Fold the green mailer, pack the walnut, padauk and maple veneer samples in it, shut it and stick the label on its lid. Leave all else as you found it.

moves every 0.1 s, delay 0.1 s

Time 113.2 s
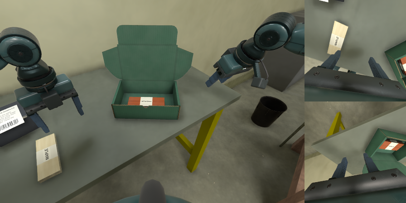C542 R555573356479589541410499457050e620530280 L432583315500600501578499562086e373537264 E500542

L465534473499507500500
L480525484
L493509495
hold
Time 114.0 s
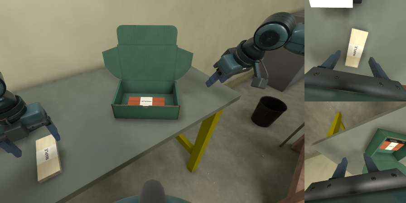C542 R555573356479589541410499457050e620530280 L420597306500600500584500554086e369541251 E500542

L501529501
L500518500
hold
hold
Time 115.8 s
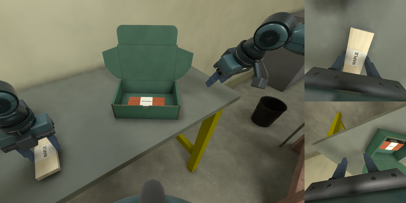C542 R555573356479589541410499457050e620530280 L421597307500600500584500555055e369541252 E500542

L519450515500487500500e510485528
L531466525500483501500
L540482533500482501500
L545492537500481500500
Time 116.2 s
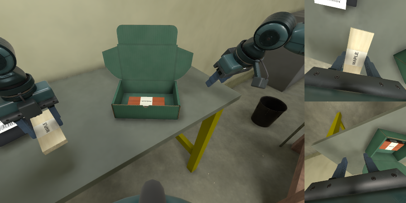C542 R555573356480589541410499457050e620530280 L433581316499600500569500572055e376535269 E500542

L546497537500481500500
L547499537501481500500
L547499538501481500500
L546499538501482500500e543494538
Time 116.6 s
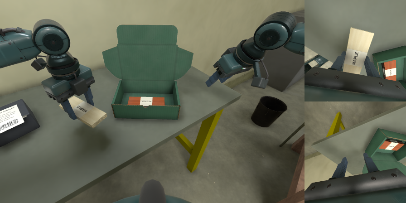C542 R555573356480589541410499457050e620530280 L453580332500600499546501589055e392534289 E500542

L546499538501482500500e546494534
L546499538501481500500e550495531
L547500538501481500500
L547500537501482500500
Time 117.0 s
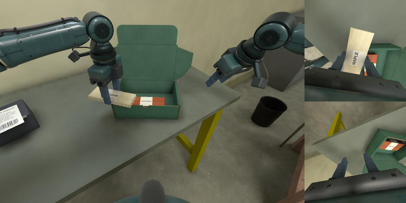C542 R555573356480589541410499457050e620530280 L473580348499600499520501598055e414532303 E500542

L547503535501483500500
L549510530501488500500
L546517523502494500500
L528513513
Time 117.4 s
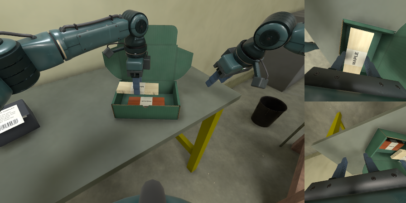C542 R555573356479589541410499457050e620530280 L493583361499600499502501600055e439534310 E500542

L509505505501500499500
hold
hold
L500517501e499505500
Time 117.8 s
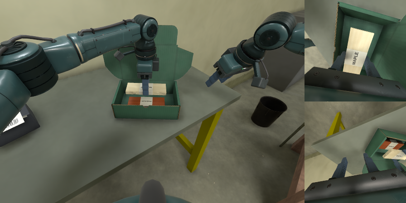C542 R555573356479589541410499457050e620530280 L495584362500600500502500600055e441535310 E500542

L500532500
L499535500
L499527500
L500517500
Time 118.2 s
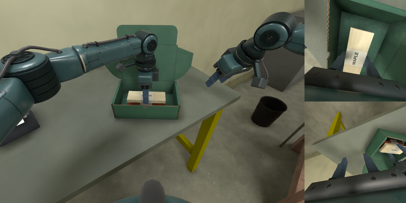C542 R555573356479589541410499457050e620530280 L495597362500600500502500600055e441541310 E500542

L500510500500500500514
L500505500
hold
hold
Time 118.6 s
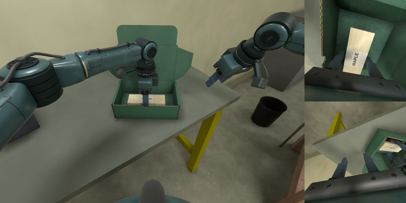C542 R555573356479589541410499457050e620530280 L495600362500600500502500600069e441542310 E500542

L500499500500500500505
hold
hold
hold
R495487509503491501500 L500479500500500500496
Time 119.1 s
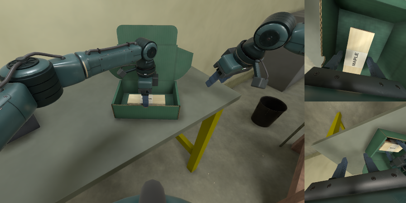C542 R555573356479589541410499457050e620530280 L495600362500600500502500600074e441542310 E500542

R490475518507482503500 L498458500501500500481
R487471523511473504500 L490447502502499495500e481474498
R487474524513467505500 L479451504503498489489e463479495
R485477527515463505500 L465459507504498484500e445488489
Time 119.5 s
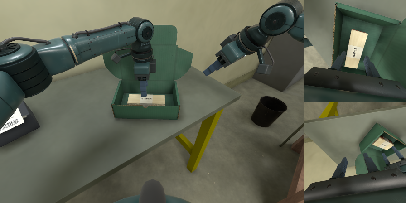C542 R550562365459581542431502428050e618530283 L491581363508600503501497600051e433533309 E500542

R483482529515463505500 L454468508505498481500
R482490532514465505500 L449474509505498480500
R482496532513468504500 L448477509506497480500
R487501524509481502500 L448479509506497480500
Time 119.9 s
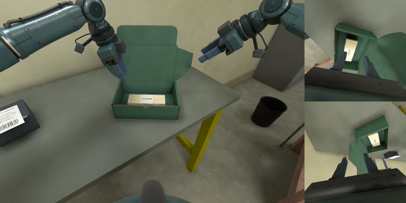C542 R543558377434570528475515404050e607536294 L470568366535593512496489599051e408535301 E500542

R492502515504493501500 L448478510506497480500
L450477512505498480500e470508478
R500500502 L455479518505498481500e482506487
L476488533504498485500e507503506
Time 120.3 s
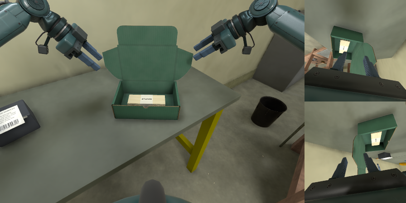C542 R540558381432568526481518404050e603537297 L449559372560577521488483598051e394539292 E500542

L498498543503498490500
L508501531
L505501511501500499500
hold
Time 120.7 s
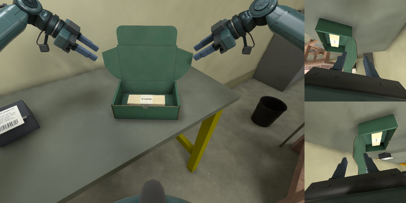C542 R540559381432568527481518404050e602537297 L448558383567571524485481597051e403539298 E500542

hold
hold
L501500500
R501500501
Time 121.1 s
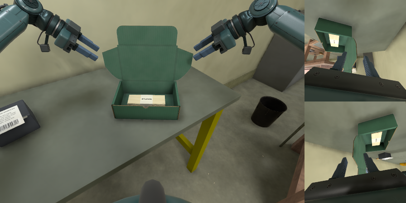C542 R540558381432568527481518404050e603537297 L448558383567571524485481597051e403539298 E500542

R502500502 L501499500
R501500501
L501500500
hold
hold
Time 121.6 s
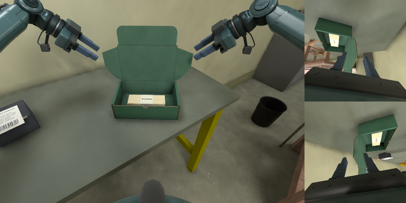C542 R541558382432568527481518404050e602537297 L449558383567571524485481597051e403539298 E500542

R491509502500500500495 L509509501500500500495
R483518503 L517518502500499500500
R478523503500501500495 L521522503
R481520503500502500495 L519520503500499500495
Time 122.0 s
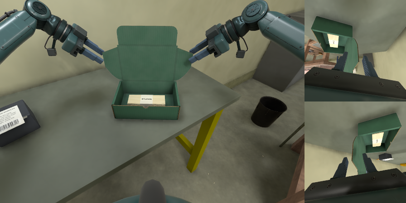C542 R535565382432568527480518404043e600540299 L455564384566571524484481597046e404543299 E500542

R488512502501501500495 L513512502
R496504501500500500495 L505504501500500500495
R500500500500500500495 L500499500
R500499500500500500495 L499499499500500500495
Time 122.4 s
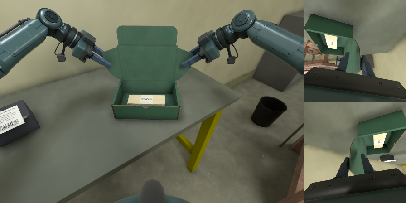C542 R532568383432568528480519404033e599541299 L458567385566571525484481597036e405544299 E500542

R500500500500500500495
R500500500500500500495 L500500500500500500495
R500500500500500500495
R500500500500500500495 L500500500500500500495
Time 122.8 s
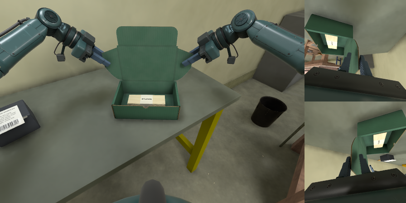C542 R532568383432568528480519404023e599541299 L458567385566571525484481597026e405544299 E500542

R500500500500500500495
R500500500500500500495 L500500500500500500495
R500500500500500500495
R500500500500500500495 L500500500500500500495
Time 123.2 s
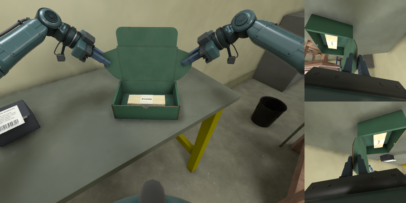C542 R532568383432568528480519404013e599541299 L458567385566571525484481597016e405544299 E500542

hold
R501500500500500500497 L500500500500500500497
hold
R500499500501500500497 L500500501500500500497
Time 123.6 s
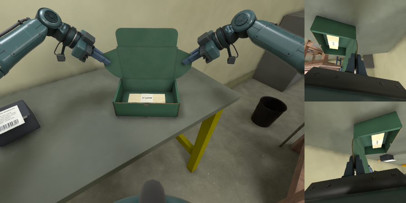C542 R532568383432568527480518404006e599541299 L458567385566571525484481597006e405544299 E500542

R500499500
R500499500500501500500 L499500500
R500500497497500500500 L499500496497501500500
R500500494495498500500e499495501 L499500492495502500500
